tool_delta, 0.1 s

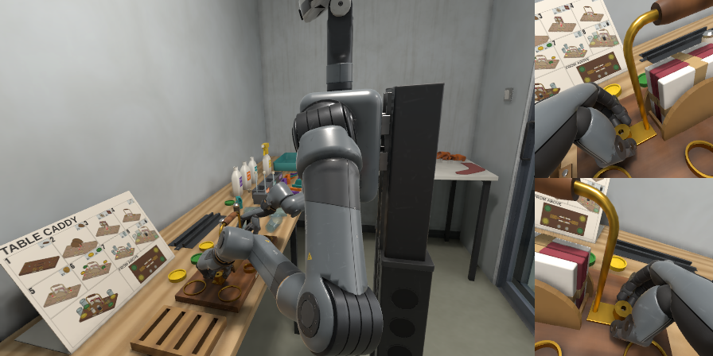R -111 497 928, -23 94 -26, -86 -7 50, 29, tips 16 24 123, 26 70 124, 6 70 124, -13 41 58. L -179 496 712, 8 93 35, 93 6 -36, 23, tips 17 -29 122, 25 -66 123, 6 -70 124, -14 -43 56. Base. Camera 545, -2 27 96, 100 6 0

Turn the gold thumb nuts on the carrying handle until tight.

R499501499517504453501t501499500i500500500m500500500r500500507 L499500500518496452499t500499500i500501500m500501500r500501501 B500500500
